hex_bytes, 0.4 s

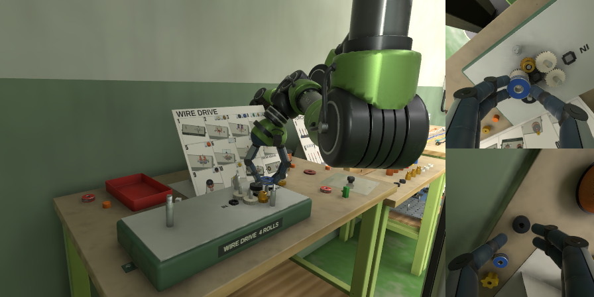R 117 299 1239, 0 100 0, 98 0 -20, 37, tips 0 -27 145, 12 26 147, -12 27 147. L 122 245 690, 2 100 0, -100 2 -1, 28, tips 0 23 145, 12 -22 147, -12 -22 146. Base. Camera 360, 1 24 97, 100 -3 0

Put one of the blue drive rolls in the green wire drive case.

800800800800800800B648008008008008008008008008007FA8008627FC7DD801E59800800800800800800800800800800800800
